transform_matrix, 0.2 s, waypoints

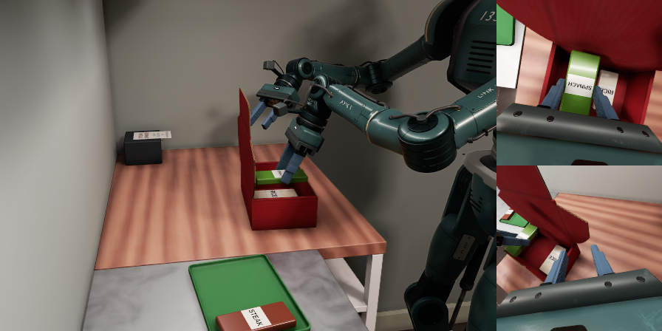R 572 -207 167, 59 56 -59, 68 -73 -1, 44. L 529 23 108, 43 3 -90, 9 -100 1, 53. Base. Camera 655 1067 508, -4 -94 -34, -100 4 0
right matrix: 0.433 0.684 0.587 0.572 0.395 -0.730 0.558 -0.207 0.810 -0.009 -0.586 0.167; gripper: 0.044
left matrix: 0.897 0.091 0.432 0.529 0.085 -0.996 0.033 0.023 0.433 0.007 -0.901 0.108; gripper: 0.053
base: 0.000 0.000 0.000

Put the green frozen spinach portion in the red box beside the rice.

right matrix: 0.433 0.684 0.587 0.572 0.396 -0.729 0.558 -0.207 0.810 -0.009 -0.586 0.167
left matrix: 0.896 0.082 0.436 0.529 0.078 -0.997 0.027 0.005 0.437 0.010 -0.900 0.072; gripper: 0.050
